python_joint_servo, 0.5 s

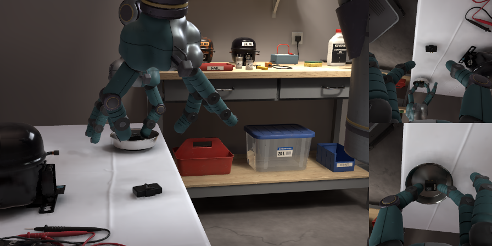R joints 42 45 -26 106 31 15 -57, 337 -723 55, 2 -4 -100, 87 -50 3, 42, tips 0 -37 232, 37 127 231, 0 34 235, -37 127 231. L joints -47 82 -23 64 34 52 168, 611 -413 167, -18 -26 -95, 87 -50 -3, 95, tips 0 63 232, 37 -161 210, 0 -60 234, -37 -153 216. Torso joints 230. Camera 1230 107 359, -79 -57 -23, -58 81 1
right.servo_j([0.725, 0.779, -0.461, 1.848, 0.547, 0.254, -0.999])
right.gripper.move(0.042)
right.move_thumb(0.000, -0.037, 0.232)
right.move_index(0.037, 0.127, 0.231)
right.move_middle(0.000, 0.034, 0.235)
right.move_ring(-0.037, 0.127, 0.231)
left.servo_j([-0.820, 1.428, -0.401, 1.108, 0.591, 0.913, 2.939])
left.gripper.move(0.095)
left.move_thumb(0.000, 0.063, 0.232)
left.move_index(0.037, -0.161, 0.210)
left.move_middle(0.000, -0.060, 0.234)
left.move_ring(-0.037, -0.153, 0.216)
torso.move(0.230)

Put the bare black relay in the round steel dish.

right.servo_j([0.585, 0.654, -0.605, 1.909, 0.513, 0.356, -0.960])
right.gripper.move(0.054)
right.move_thumb(0.000, -0.043, 0.232)
right.move_index(0.037, 0.163, 0.207)
right.move_middle(0.000, 0.040, 0.234)
right.move_ring(-0.037, 0.163, 0.207)
left.servo_j([-0.819, 1.431, -0.401, 1.107, 0.592, 0.911, 2.938])
left.move_index(0.037, -0.165, 0.205)
left.move_middle(0.000, -0.061, 0.234)
left.move_ring(-0.037, -0.161, 0.209)
torso.move(0.232)
